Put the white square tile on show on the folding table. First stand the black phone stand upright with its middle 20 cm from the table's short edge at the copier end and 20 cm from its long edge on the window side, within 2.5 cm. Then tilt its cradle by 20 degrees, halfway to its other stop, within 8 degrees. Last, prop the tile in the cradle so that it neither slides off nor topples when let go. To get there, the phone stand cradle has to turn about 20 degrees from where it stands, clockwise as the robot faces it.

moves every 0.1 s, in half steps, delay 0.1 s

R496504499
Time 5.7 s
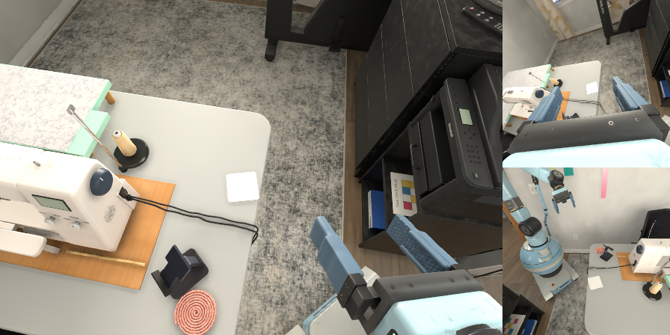C562 R529574271479550584597524509094e637498206

R494506501500498497500
R490510503500494497495
R483518503499488494500
R478528504498482489494
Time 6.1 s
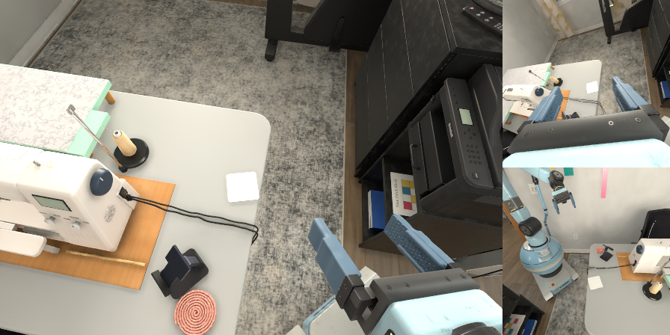C562 R528575271477551583597523512090e637498206

R471536506498476486500
R465542507497472483497
R463546508497470483500
R461546507497468483500
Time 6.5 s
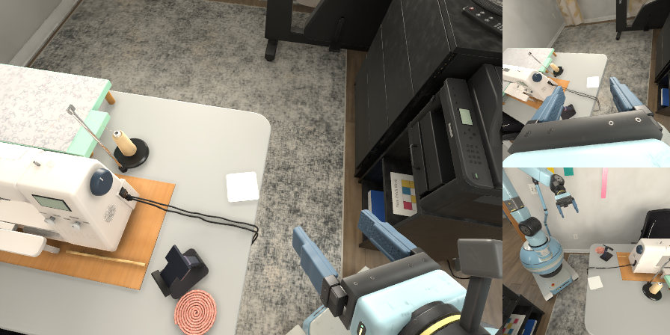C562 R522582272469555577595513529085e634497208

R463546508497466483500
R463548508497466483495
R463548508496468485500
R461550507496468485500
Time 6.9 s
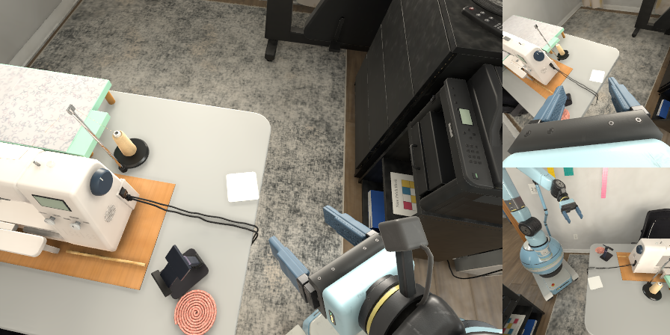C562 R515591274458561567586503551080e628496211

R461550507496466488500
R462550505496466488495
R464548506496466488500
R461550507496464488497
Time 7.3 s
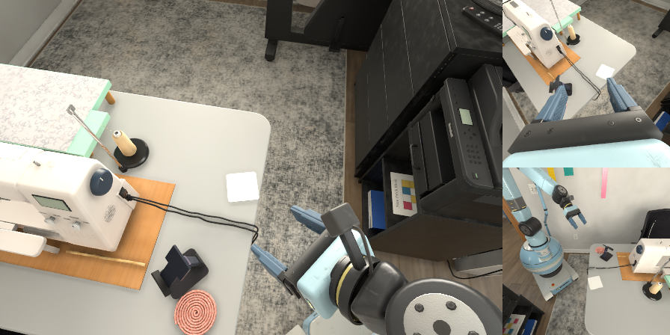C562 R508601276449567554571497571075e619496215

R463550508495464489500
R461550507494466491500
R461550507496466492500
R462552505495464494495
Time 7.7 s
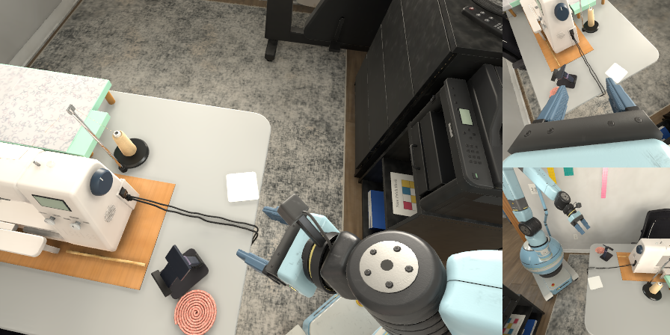C562 R500611277443573537550495587072e609496220

R465552505493464495500
R462550505495464497500
R462548505496464499500
R462548505494464501495
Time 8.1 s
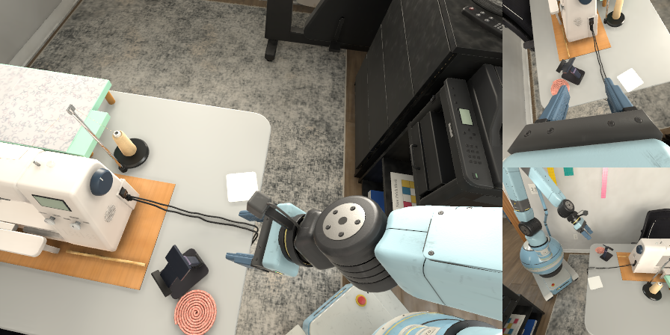C562 R492621278438576518525497597067e595497227

R465548505494464501500
R464548506495464504500
R465548505494464505500
R463548503495464507495
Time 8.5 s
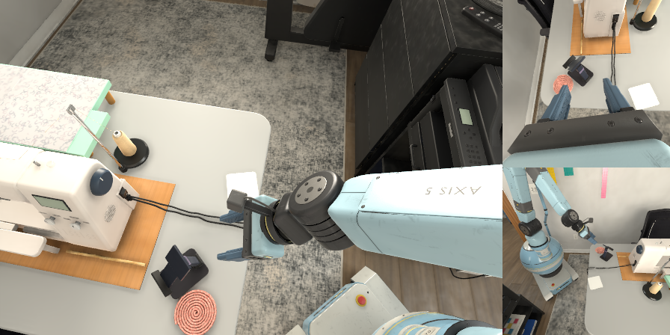C562 R485630280434575498498501600062e581502236

R465546505494464508500
R465544505494466508500
R467544506495466511500
R466544503496466512496
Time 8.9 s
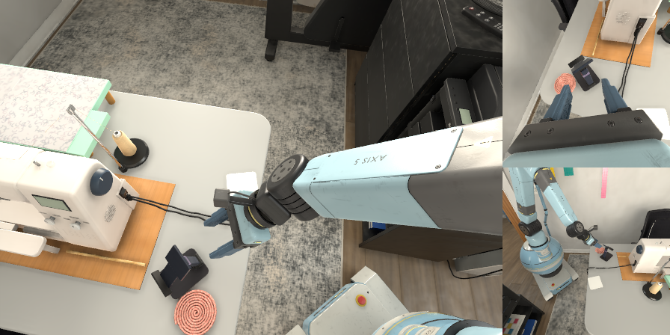C562 R478639281433571478472504596057e568509248

R468544504495466514500
R468542504495466514500
R471538506495470514500
R476534503495476514500
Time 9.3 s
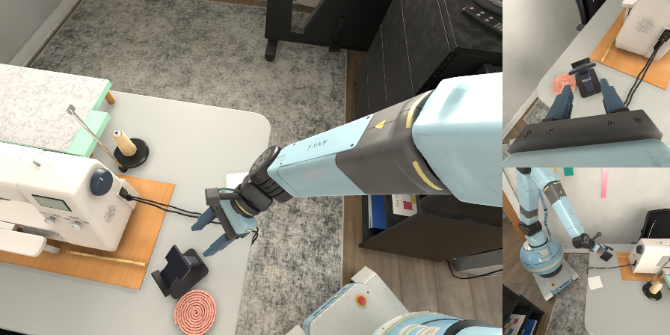C562 R472648282434563459449503586053e556519261

R482526502498482510500
R486518502500488507500
R491510499499492504500
hold
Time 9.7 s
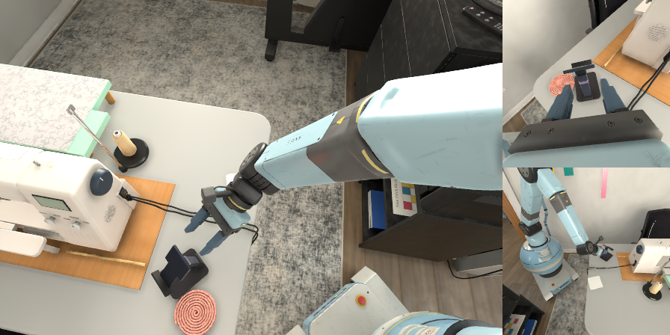C562 R469652282435558450439500579053e550527269

hold
hold
R497504500
hold
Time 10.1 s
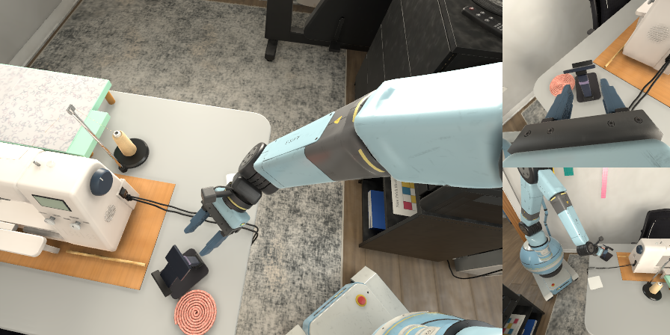C562 R468652282436557449438500579053e550527270

R497506500
R496506499
R496506499
hold
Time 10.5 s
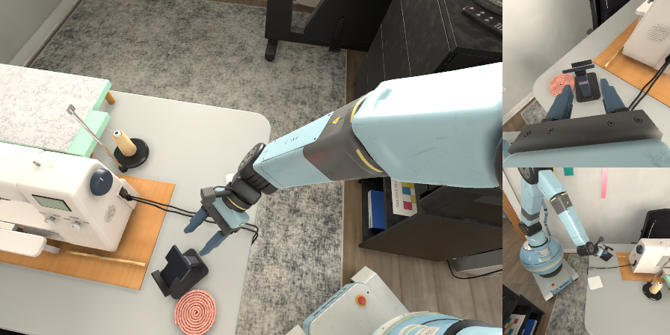C562 R468653282436557449438500579053e549528270

hold
R497514498
R496526492500500500497
R494546488500498500500
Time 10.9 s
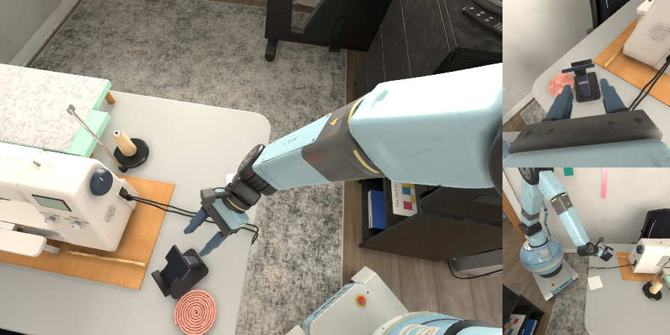C562 R468655282436557449438500579053e549528270

R491558481
R486566478501498498496
R485562477501498498495e474532516
R479552478e478528511
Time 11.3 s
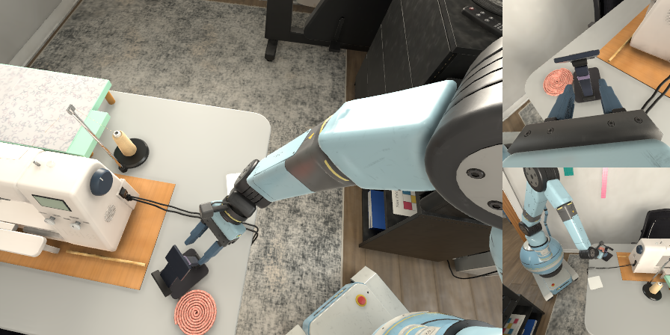C562 R466666278437558448437500578045e543535274

R477540477e483522507
R476530478
R475524480
R482518485
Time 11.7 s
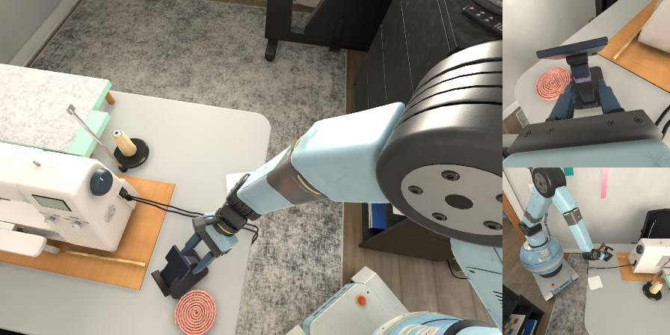C562 R461674274437558448437500577045e537541274

R488514489
hold
hold
R497502500500500500460
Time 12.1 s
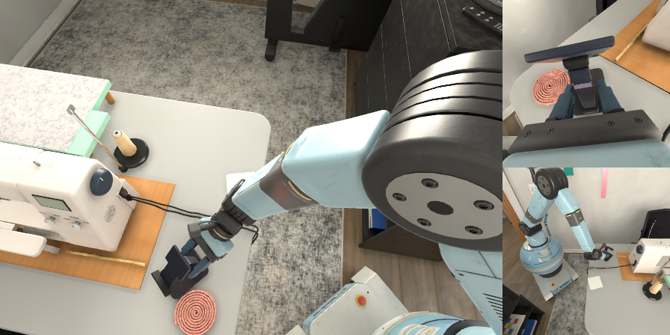C562 R459676272437558448437500577045e535543274

R497502500500500500460
R498504499500500500460
R498504499500500500460
hold
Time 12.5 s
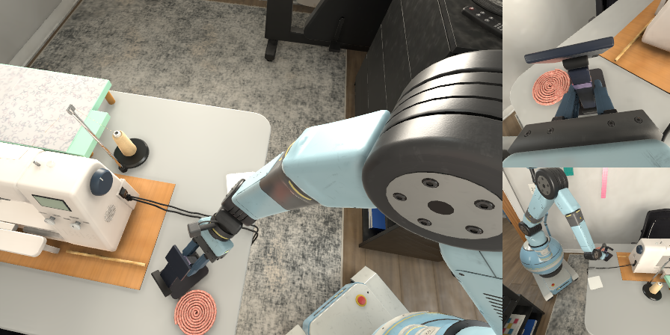C562 R459676272437558448437500577029e535543274

hold
hold
hold
R497494500
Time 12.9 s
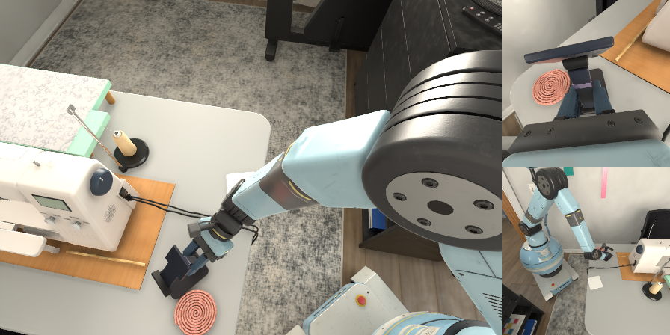C562 R459676272437558448437500577028e535543274

R499484502
R500466507
R498452516500502500500
R500438534500506500500
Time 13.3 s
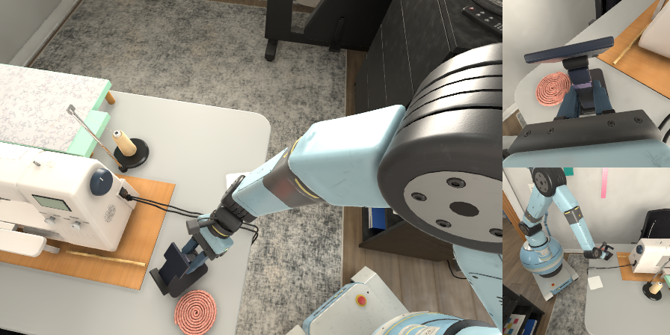C562 R459670273437558448437500578028e536540273

R501436550499508502500
R504444571499510502500
R503458586500514500500
R506474599500516500500
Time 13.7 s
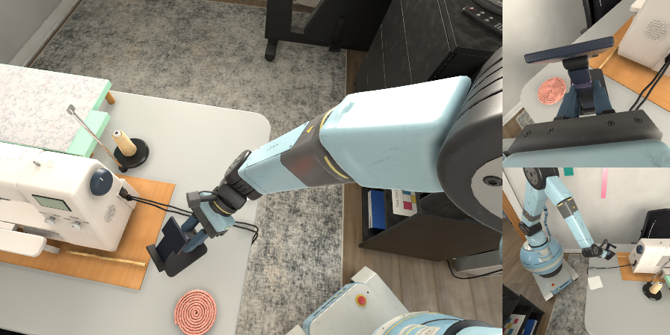C562 R460657286433557453442500582028e544533272

R504488606500516500500
R505498611500518500500
R505500611500520500500e515514538
R505504611502520501500
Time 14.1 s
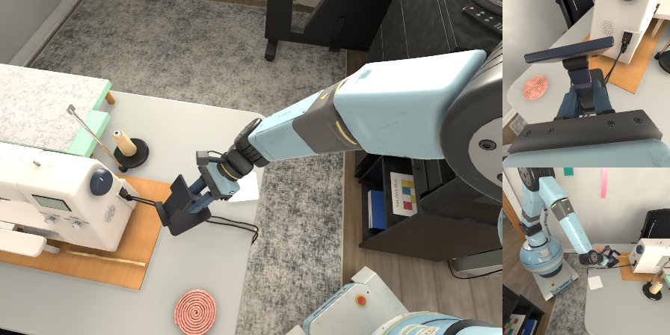C562 R462655308428558462453500588028e548534277

R505510611502518501500
R506520609500516500500
R505526607500516500500
R506534602500514500500
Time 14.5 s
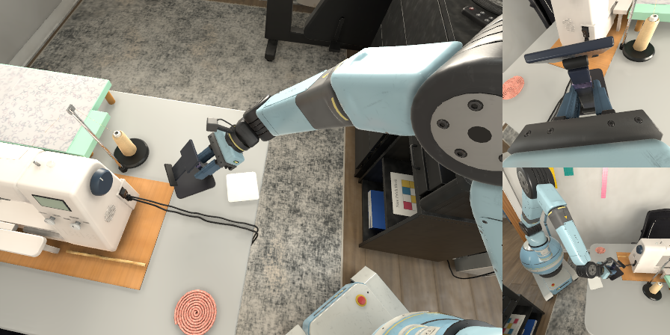C562 R464657332424558471465500594028e548539285

R505540597500512500500
R507544588500510500500
R506542575502508501500
R505538559
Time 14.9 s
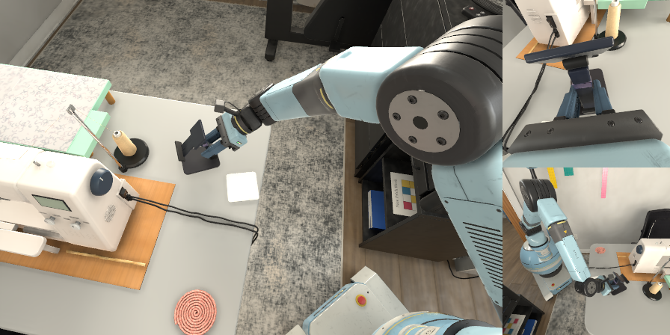C562 R466665352422558477472500596028e547550296

R502534543
R502526528
R500516517
R498508506
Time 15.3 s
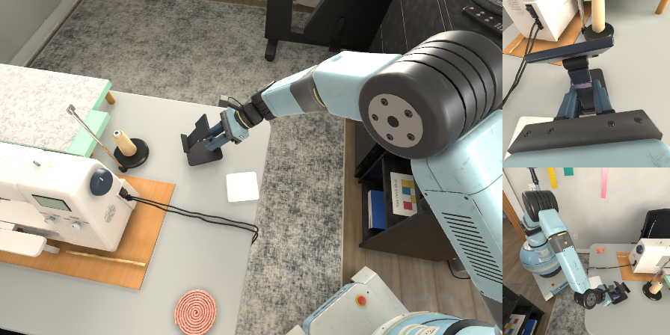C562 R467672361421558478473500596028e547558302

hold
hold
hold
hold
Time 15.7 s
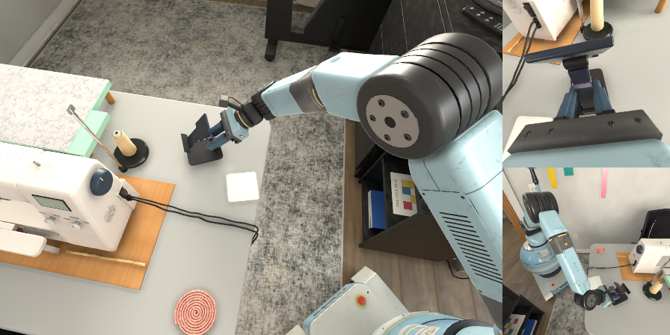C562 R467672361421558479474500596028e547560303

R500500497
hold
R500500497
hold
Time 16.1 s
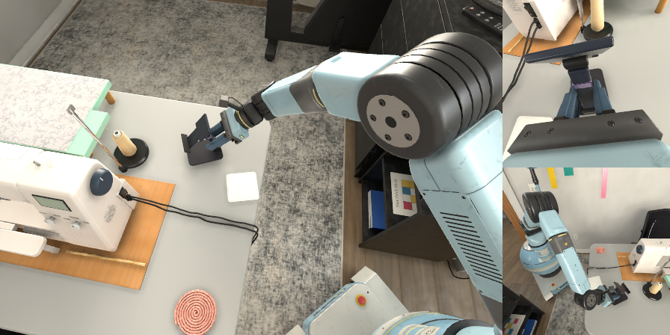C562 R467672361421558479474500596028e547559303

hold
hold
R498510499499500502500
R498518499
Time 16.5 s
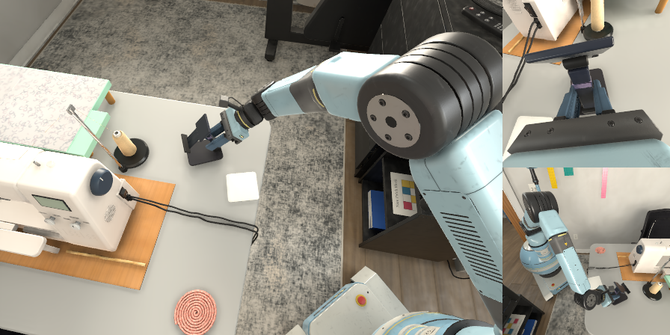C562 R467672361421558479473500596028e547559303

R498522499
R498516499500500500540
R498510499500500500540
R500504500500500500540
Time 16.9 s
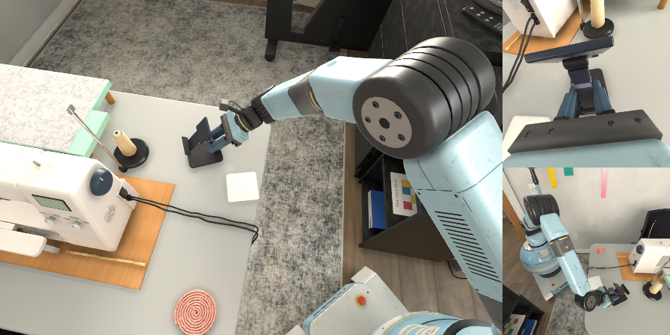C562 R467675361421557478473500596033e546562304

R500504500500500500540
R498504499500500500540
R498502499500500500533
hold
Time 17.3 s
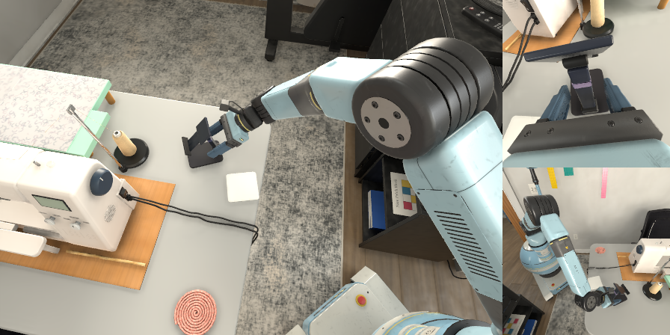C562 R467676361421557478473500596069e546562304

hold
hold
hold
hold
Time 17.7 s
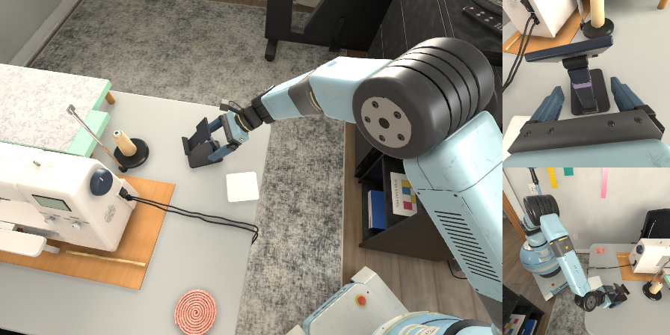C562 R467675361421557478473500596088e546562304

hold
R498498499
R498492499
R497480498
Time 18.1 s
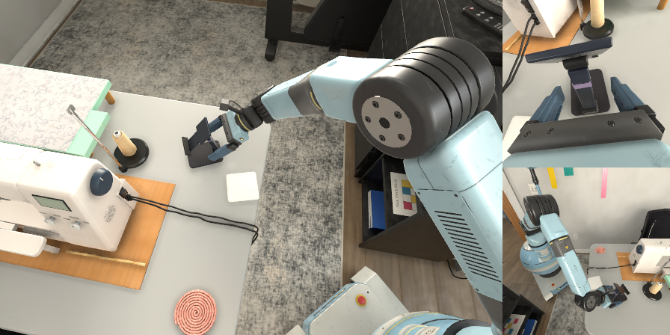C562 R467675361421557478473500596088e546562304

R495472497501500496500
R491464496501500491500
R485460494504500488500
R482460495506500485500
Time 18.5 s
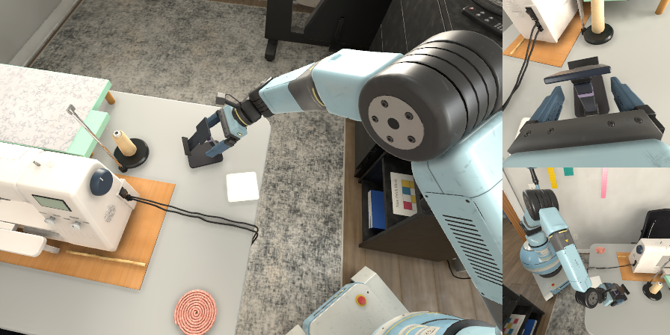C562 R465668361423560478473501596088e546558301

R480462493504500483500
R482472495505500486500
R488484496504500491500
R494492498
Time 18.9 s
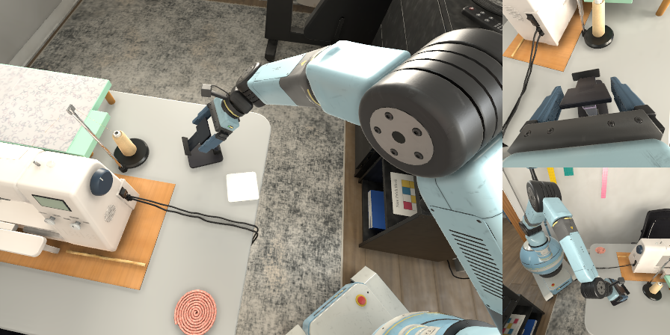C562 R462661360430569481473500596088e543552293

hold
hold
hold
hold
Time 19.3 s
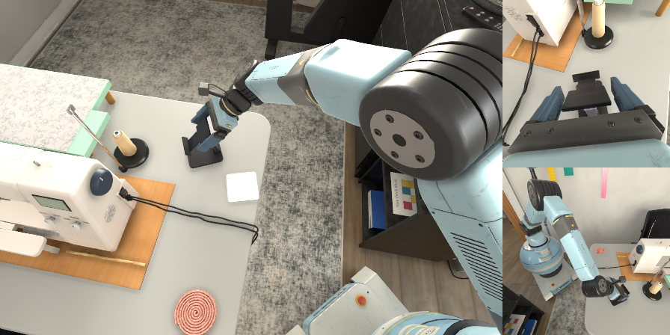C562 R462660360431569481473500596088e542551292

R498504499
hold
R500504500
hold
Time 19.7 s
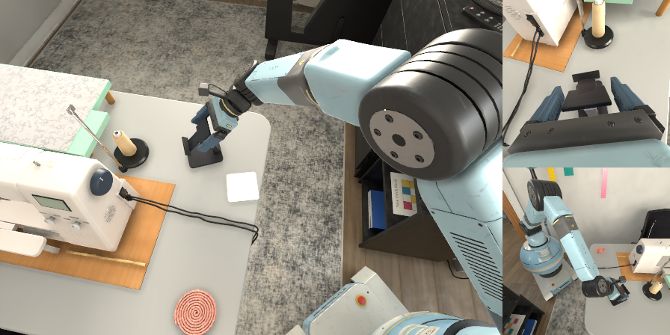C562 R462660360430569481473500596088e542551292

R498504499
hold
R498502499498500499468
hold
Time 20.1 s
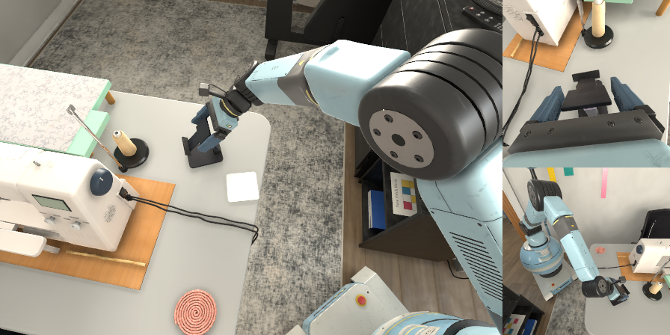C562 R462660360430569481473500596088e542552292

hold
hold
hold
hold
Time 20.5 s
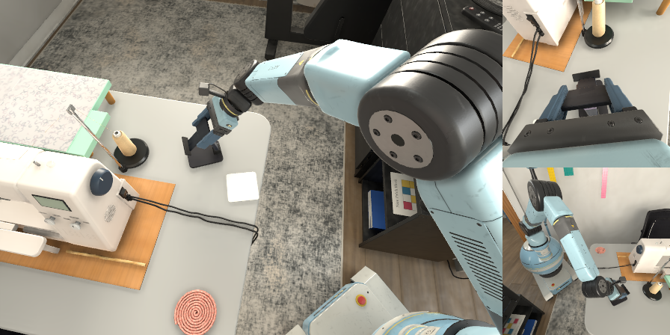C562 R462660360431569480473501596066e542552292

hold
R497502500499500504500
R497502500499500509500
R498500499497500515500
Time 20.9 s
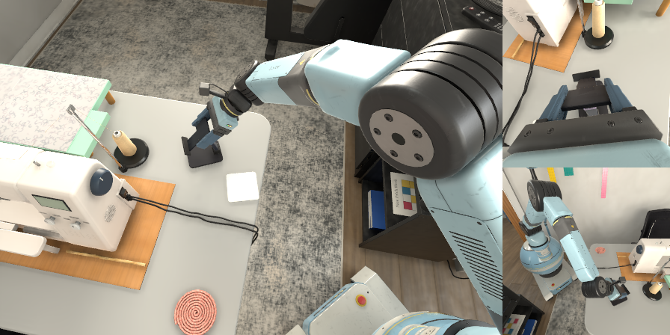C562 R462660360429568480473501596066e542552293

R497500498495500521500
R498498499493500524500
R498498499492500526500
R498500499494500525500
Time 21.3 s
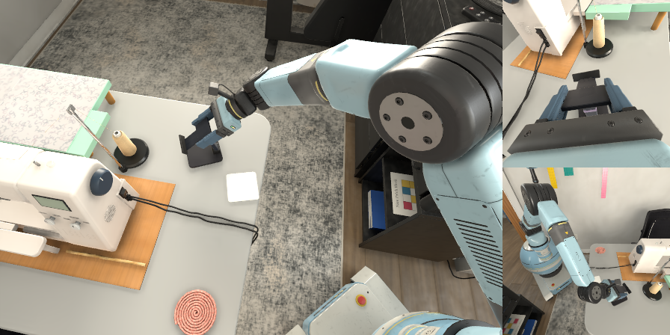C562 R462659360420555478474501596066e547553298

R497500498494500523500
R498500499495500518500
R498502499496500512519
R498502499
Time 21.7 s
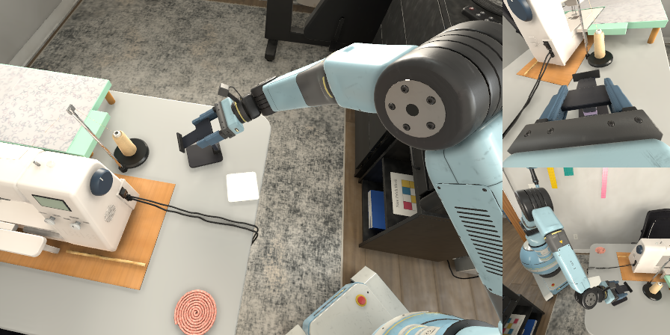C562 R461658360412541476474500597066e551556304

hold
hold
hold
hold
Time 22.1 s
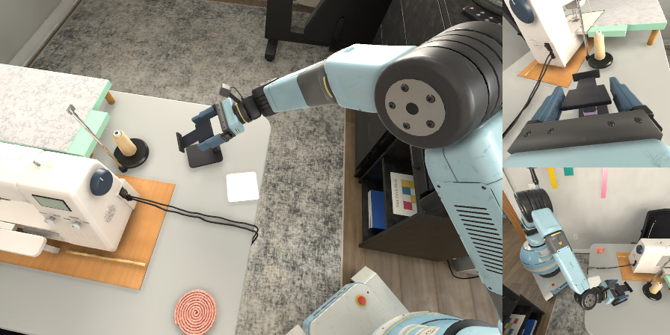C562 R461658360412540476474501597085e552557305

hold
hold
R503494500e508496503
R504484501
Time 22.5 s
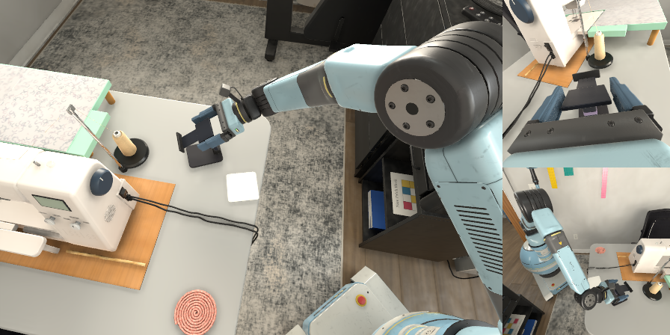C562 R461658360412540476474501597085e552557305

R509470501
R515460503500500500495
R522450503
R524444500500500497488
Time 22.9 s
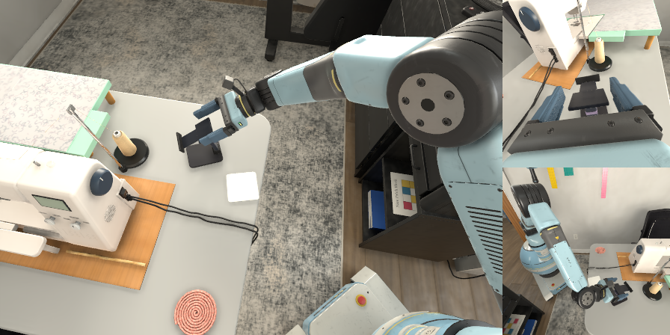C562 R464651360412540476474501597084e553553303

R527450490501504491500
R528462478503506485492
R530478465503508478500
R532490454504510473494
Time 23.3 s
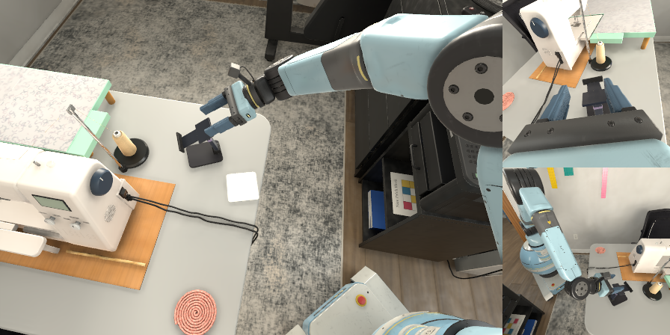C562 R471641358414547479477501597065e557542296

R532498447505512469500
R535508447505512469497
R531524449505512469500
R529542452505510469497
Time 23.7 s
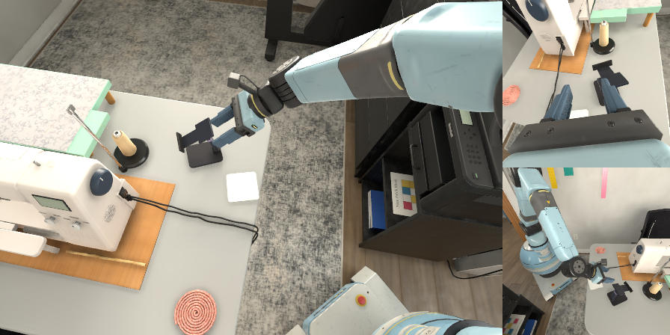C562 R478641346425565488486503599056e558529281

R526564457504510471500
R524580463504510473500
R523592467504510473500
R521594466503510475500
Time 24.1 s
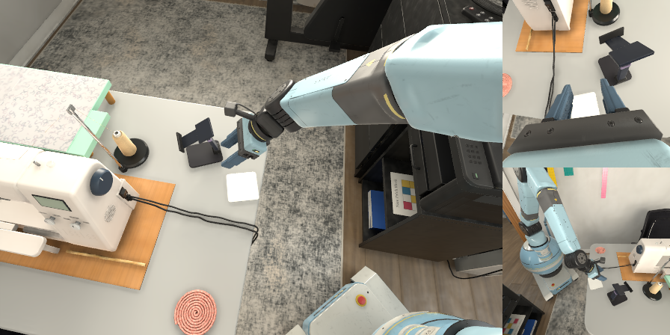C562 R484654338439579495494502600053e554527274

R520588472503508478500e467522499
R516572477503506482497e471520499
R510552483502504487500
R507534490501504491500
